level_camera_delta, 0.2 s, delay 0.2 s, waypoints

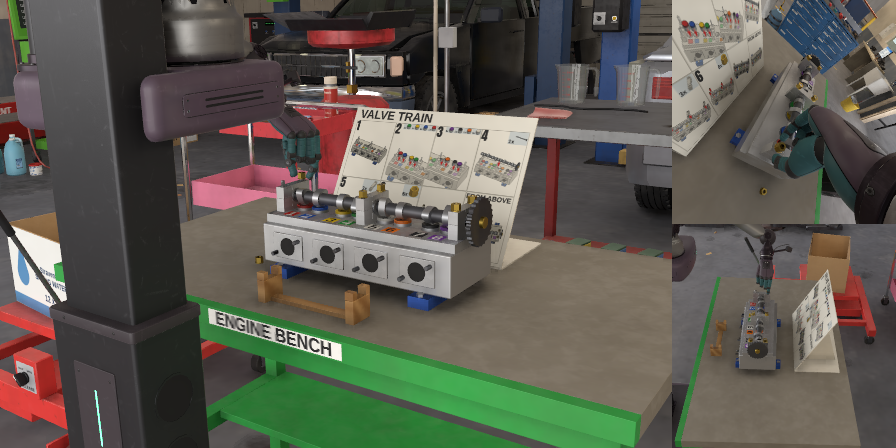R -77 324 1542, -1 100 0, 79 1 -61, 13, tips 15 27 124, 15 67 126, 6 44 74, -10 40 66, -21 39 59. Base. Camera 499, -1 27 96, 100 3 0

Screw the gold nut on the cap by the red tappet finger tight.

R501498499500426498499t500500500i500500500m500500500l499500499 B500500500
